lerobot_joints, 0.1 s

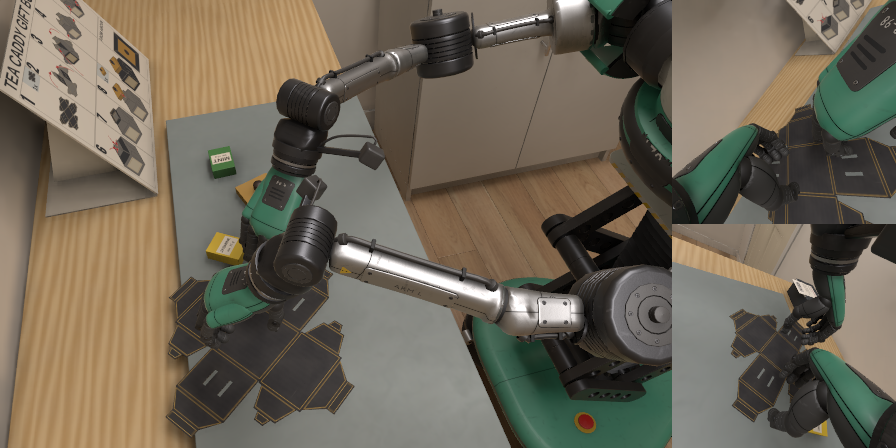R joints 88 19 -60 67 68 -73 -5, 669 -32 84, -5 -5 -100, 70 71 -7, 45, tips 15 17 124, 21 77 125, 4 77 125, -12 78 122, -27 80 110. L joints 94 9 -59 43 60 -70 3, 740 66 93, -8 3 -100, -91 41 8, 41, tips 15 -20 124, 21 -75 126, 4 -77 125, -12 -78 122, -28 -81 109. Torso joints 162. Base. Camera 715 456 742, -14 -62 -77, -97 25 -2
{"right_j1.pos": 87.7, "right_j2.pos": 19.1, "right_j3.pos": -59.8, "right_j4.pos": 66.9, "right_j5.pos": 68.5, "right_j6.pos": -72.9, "right_j7.pos": -5.1, "right_grip.pos": 47, "right_thumb_x.pos": 15.1, "right_thumb_y.pos": 17.0, "right_thumb_z.pos": 124.0, "right_index_x.pos": 21.0, "right_index_y.pos": 77.2, "right_index_z.pos": 125.3, "right_middle_x.pos": 4.1, "right_middle_y.pos": 77.4, "right_middle_z.pos": 125.4, "right_ring_x.pos": -12.4, "right_ring_y.pos": 78.1, "right_ring_z.pos": 121.7, "right_little_x.pos": -27.4, "right_little_y.pos": 80.1, "right_little_z.pos": 109.5, "left_j1.pos": 94.3, "left_j2.pos": 9.4, "left_j3.pos": -58.6, "left_j4.pos": 42.7, "left_j5.pos": 60.0, "left_j6.pos": -70.4, "left_j7.pos": 3.1, "left_grip.pos": 43, "left_thumb_x.pos": 15.2, "left_thumb_y.pos": -20.0, "left_thumb_z.pos": 124.3, "left_index_x.pos": 20.9, "left_index_y.pos": -75.2, "left_index_z.pos": 125.6, "left_middle_x.pos": 4.1, "left_middle_y.pos": -77.0, "left_middle_z.pos": 125.3, "left_ring_x.pos": -12.4, "left_ring_y.pos": -78.0, "left_ring_z.pos": 121.7, "left_little_x.pos": -27.9, "left_little_y.pos": -80.6, "left_little_z.pos": 109.2, "t1.pos": 161.8, "forward.pos": 0.0, "left.pos": 0.0, "turn_left.pos": 0.0}

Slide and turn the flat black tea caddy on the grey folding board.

{"right_j1.pos": 87.7, "right_j2.pos": 19.2, "right_j3.pos": -59.8, "right_j4.pos": 67.0, "right_j5.pos": 68.4, "right_j6.pos": -72.8, "right_j7.pos": -5.0, "right_grip.pos": 48, "right_thumb_x.pos": 14.6, "right_thumb_y.pos": 16.6, "right_thumb_z.pos": 123.6, "right_index_x.pos": 21.0, "right_index_y.pos": 77.9, "right_index_z.pos": 125.1, "right_middle_x.pos": 4.0, "right_middle_y.pos": 77.3, "right_middle_z.pos": 125.4, "right_ring_x.pos": -12.5, "right_ring_y.pos": 77.9, "right_ring_z.pos": 121.7, "right_little_x.pos": -27.9, "right_little_y.pos": 80.6, "right_little_z.pos": 109.1, "left_j1.pos": 94.6, "left_j2.pos": 8.3, "left_j3.pos": -58.5, "left_j4.pos": 40.4, "left_j5.pos": 59.7, "left_j6.pos": -69.1, "left_j7.pos": 2.3, "left_grip.pos": 48, "left_thumb_x.pos": 15.5, "left_thumb_y.pos": -15.9, "left_thumb_z.pos": 124.6, "left_index_x.pos": 20.9, "left_index_y.pos": -77.0, "left_index_z.pos": 126.1, "left_middle_x.pos": 4.1, "left_middle_y.pos": -77.2, "left_middle_z.pos": 125.8, "left_ring_x.pos": -12.4, "left_ring_y.pos": -77.7, "left_ring_z.pos": 121.6, "left_little_x.pos": -28.0, "left_little_y.pos": -79.6, "left_little_z.pos": 109.3, "t1.pos": 161.8, "forward.pos": 0.1, "left.pos": 0.0, "turn_left.pos": 0.0}
